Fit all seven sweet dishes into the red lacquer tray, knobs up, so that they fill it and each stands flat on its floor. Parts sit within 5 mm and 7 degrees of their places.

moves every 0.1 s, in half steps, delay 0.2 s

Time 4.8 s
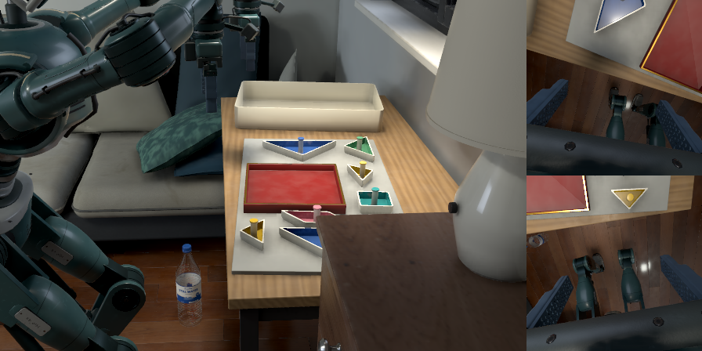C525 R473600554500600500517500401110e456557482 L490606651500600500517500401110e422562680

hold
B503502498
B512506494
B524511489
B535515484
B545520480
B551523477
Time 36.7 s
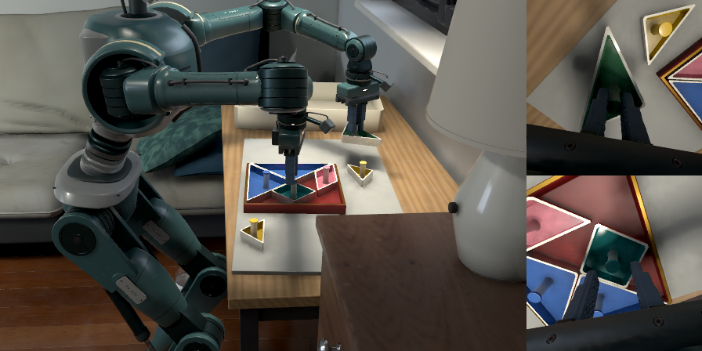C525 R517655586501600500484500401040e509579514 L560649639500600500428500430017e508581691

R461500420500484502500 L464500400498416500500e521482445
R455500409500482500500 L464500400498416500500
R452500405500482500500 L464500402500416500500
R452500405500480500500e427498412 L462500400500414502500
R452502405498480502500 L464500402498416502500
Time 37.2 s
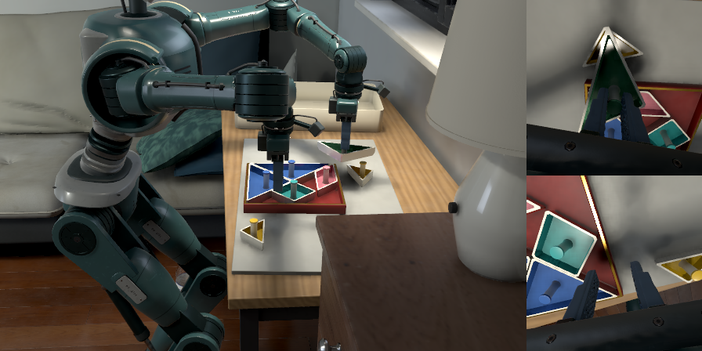C525 R506653565501600500499500400040e497578492 L551649611500600500499500400017e514578674

R455502409498482502500 L466502404498418500500e510492423
R461508422500486502500 L466506406500420500500e505492420
R471514442500488500500 L469512414500426500500
R484514467 L479528441500448500500
R493512488 L488540471500472500500
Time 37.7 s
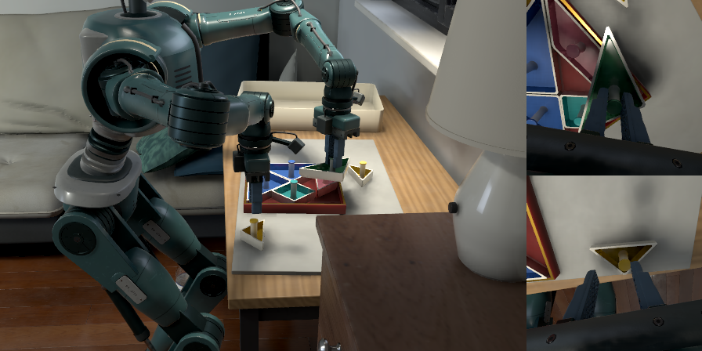C525 R495655542501600501515501401040e474581473 L541651585500600500568500427017e516577653

R500508498 L497534488
L500520498
hold
hold
L500500500
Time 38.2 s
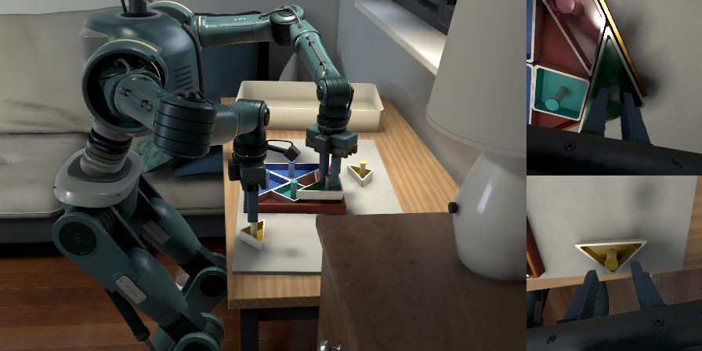C525 R495657541500600500515500401040e472583472 L540658581500600500577500436017e517581649

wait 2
R500504502 L498500502
R500508502 L498502504
R500510502 L498506504
R500510502 L500508502
R500510502 L500510500
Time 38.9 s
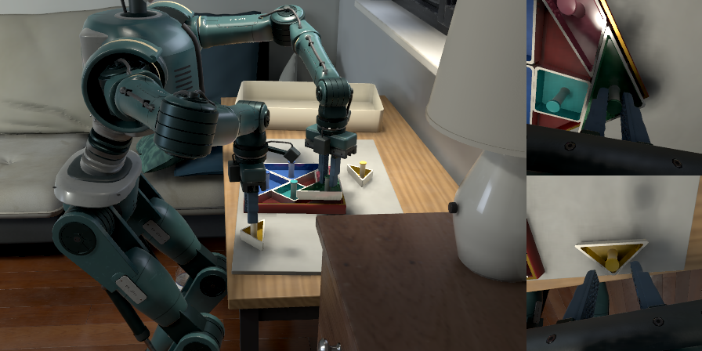C525 R495658541500600500515500401040e473583472 L540658581500600500576500436017e517581649

R500510502 L500510500
R500510500 L500510500
R500510500 L500508500
R500510500 L500508500
R500510500 L500508500
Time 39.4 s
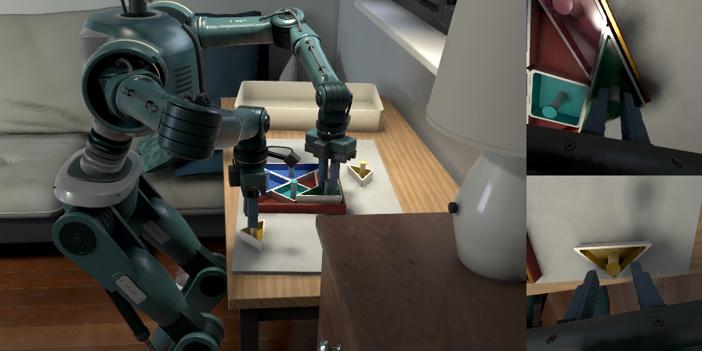C525 R495661542500600500515500401040e474584472 L540661581500600500576500436017e517583649

R500510500 L500508500
R500510500498498500460 L500510500
R500506500 L500510500
R500502500500500500500 L500508500
L500504500
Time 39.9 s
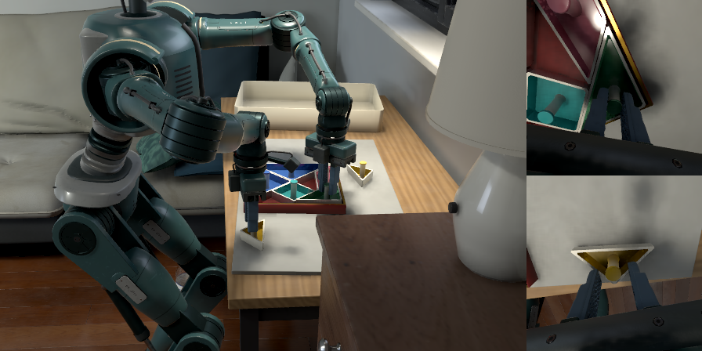C525 R495664542500600499516499401025e475585473 L540664582500600500576500436017e517584649

hold
hold
L500502500500500500524
hold
hold
R500498500 L500496500
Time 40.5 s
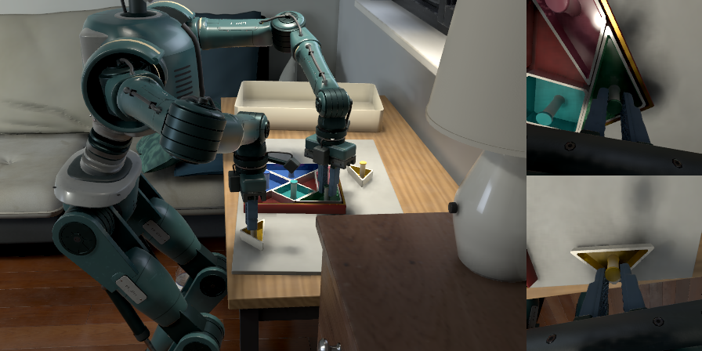C525 R495664542500600500516500401016e475585473 L540664581500600501576501436024e517585648

R500484500 L500486500
R500466504500504500500 L502474502e498478504
R505446518500520500500 L511462515
R508434536500538500500e529462522 L522458531500502500500
R515450557500564500500e557464543 L537472556
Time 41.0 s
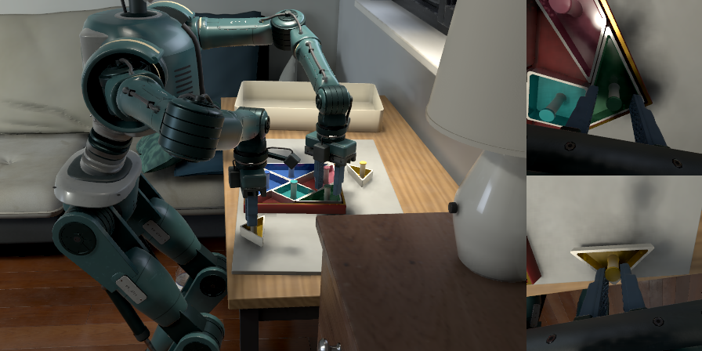C525 R495658542500600500512500401016e475582473 L540660582500600500576500436041e517581650

R520476575500586500500e578474562 L550490575498504500500
R521494585502596500500e582484573 L559500587500506500500
R521500587502600498500e577490578 L561502589500506500500
R521500585502600498500e567492580 L561500587500506500500
R521502583502598498500e557494579 L559502585500506500500
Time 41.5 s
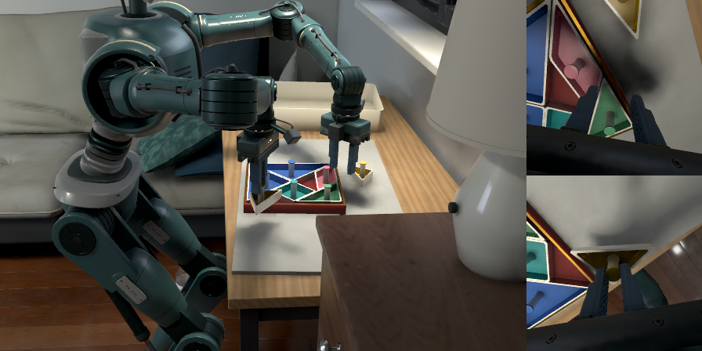C525 R499650560500600499444499417016e495576491 L552656600500600500574500433041e516580664

R516512571502584500500 L548508571
R513520555502566500500 L537514554500502500500
R508522532500540498500 L522516529
R503518512500516498500 L509512510
R500510502 L500506500
